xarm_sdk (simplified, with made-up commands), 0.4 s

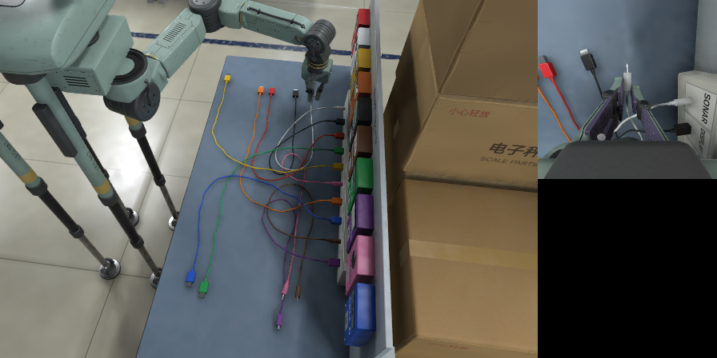R 711 259 65, 3 14 -99, 98 -18 0, 11. Base. Camera 693 -717 975, -8 56 -82, 99 14 0
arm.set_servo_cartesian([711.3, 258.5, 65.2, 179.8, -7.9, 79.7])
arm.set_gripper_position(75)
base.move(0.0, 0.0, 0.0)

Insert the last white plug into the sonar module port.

arm.set_servo_cartesian([705.6, 277.6, 91.6, 179.7, -7.9, 62.5])
arm.set_gripper_position(1)
base.move(0.1, 0.0, 0.0)
